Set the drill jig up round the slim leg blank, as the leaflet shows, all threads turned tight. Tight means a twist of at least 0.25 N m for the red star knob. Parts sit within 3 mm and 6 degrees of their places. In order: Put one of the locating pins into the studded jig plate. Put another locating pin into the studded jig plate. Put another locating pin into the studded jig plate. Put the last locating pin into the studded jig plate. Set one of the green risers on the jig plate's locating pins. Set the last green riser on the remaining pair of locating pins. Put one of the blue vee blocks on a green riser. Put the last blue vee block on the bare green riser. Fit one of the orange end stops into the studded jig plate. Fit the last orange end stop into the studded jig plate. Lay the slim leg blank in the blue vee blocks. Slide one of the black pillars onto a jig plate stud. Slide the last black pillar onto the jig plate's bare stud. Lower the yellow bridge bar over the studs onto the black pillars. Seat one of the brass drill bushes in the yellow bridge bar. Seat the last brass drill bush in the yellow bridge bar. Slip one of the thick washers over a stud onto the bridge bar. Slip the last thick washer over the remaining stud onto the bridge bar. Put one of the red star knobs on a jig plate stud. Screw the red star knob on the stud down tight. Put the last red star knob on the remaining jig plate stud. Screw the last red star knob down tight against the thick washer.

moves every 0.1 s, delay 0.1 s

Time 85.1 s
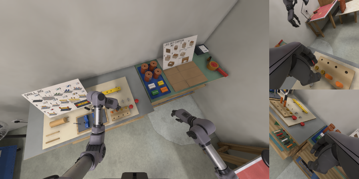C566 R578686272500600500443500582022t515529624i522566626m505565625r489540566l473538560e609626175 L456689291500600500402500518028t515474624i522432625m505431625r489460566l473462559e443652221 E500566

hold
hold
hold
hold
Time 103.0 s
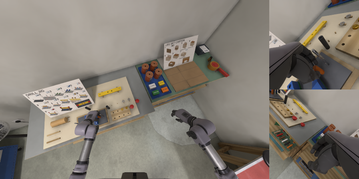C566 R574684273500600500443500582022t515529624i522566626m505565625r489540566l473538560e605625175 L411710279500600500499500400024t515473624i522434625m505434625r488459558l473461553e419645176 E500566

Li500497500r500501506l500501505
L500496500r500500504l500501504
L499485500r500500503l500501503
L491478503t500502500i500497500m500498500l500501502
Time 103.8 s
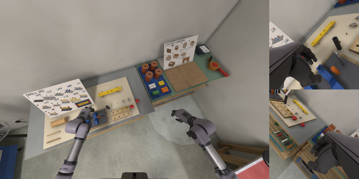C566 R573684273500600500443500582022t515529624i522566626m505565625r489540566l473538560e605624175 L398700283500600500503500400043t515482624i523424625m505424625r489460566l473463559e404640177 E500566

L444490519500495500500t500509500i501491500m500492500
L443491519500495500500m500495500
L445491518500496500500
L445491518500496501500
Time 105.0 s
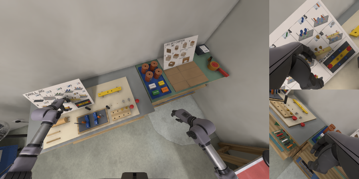C566 R574684273500600500443500582022t515529624i522566626m505565625r489540566l473538560e605625175 L349692300500600500517500401063t514492624i524414625m505414625r489460566l473462560e371620200 E500566

hold
hold
L500501500
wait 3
B499502503
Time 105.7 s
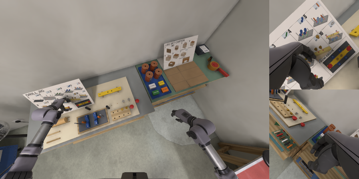C566 R574684273500600500443500582022t515529624i522566626m505565625r489540566l473538560e605625175 L349692300500600500517500401063t514492624i524414625m505414625r489460566l473462560e371621200 E500566

B497510516
B494521534
B492529549
B491531553
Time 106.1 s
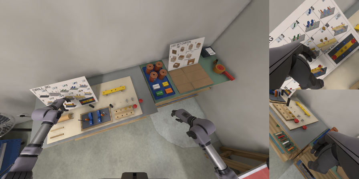C566 R579686274500600500440500580022t515529624i522566626m505565625r489540566l473538560e614627175 L354694293500600500520500402063t514492624i524414625m505414625r489460566l473462560e380623197 E500566

B492526544
B495516527
hold
hold
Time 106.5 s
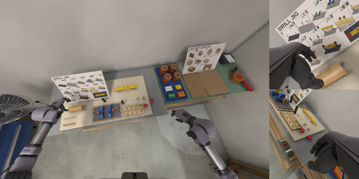C566 R577689273500600500442500581022t515529624i522566626m505565625r489540566l473538560e610629176 L351697296500600500518500402063t514492624i524414625m505414625r489460566l473462560e376625197 E500566

L503501501
hold
hold
hold
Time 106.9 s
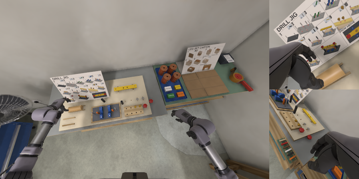C566 R577689270500600500442500582022t515529624i522566626m505565625r489540566l473538560e610629173 L353697295500600500518500402063t514492624i524414625m505414625r489460566l473462560e376625195 E500566

L500509500
L500518500
L501527500
L500533500
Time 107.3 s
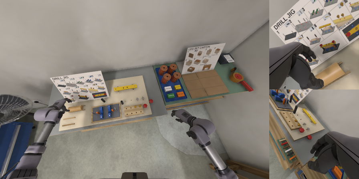C566 R577689270500600500442500582022t515529624i522566626m505565625r489540566l473538560e610629173 L353702295500600500518500402063t514492624i524414625m505414625r489460566l473462560e378628196 E500566

L501534500
L501531500
L500527500
L500524500t501497500i500503500m500502500
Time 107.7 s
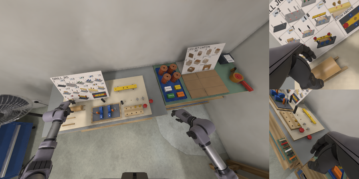C566 R578689270500600500442500582022t515529624i522566626m505565625r489540566l473538560e610629173 L353717295500600500518500402063t514492624i524414625m505414625r489460566l473462560e388638203 E500566

L500522500t501494500i499506500m500505500
L500517500
L499510500t500495500i499505500m500505500
Lt500496500i500505500m500505500
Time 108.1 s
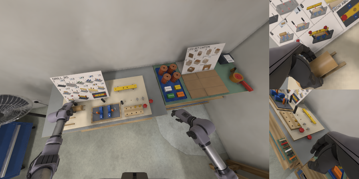C566 R577689270500600500442500582022t515529624i522566626m505565625r489540566l473538560e610629173 L353724295500600500518500402053t515487624i524419625m505418625r489460566l473462560e391640207 E500566

L500500500t500496500i500505500m500505500
Lt500496500i500505500m500505500
Lt500501500i500499500m500505500
Lt500493499i500502500m500503499l500500499
Lt501484497i500506499m500506498r500500497l500500497
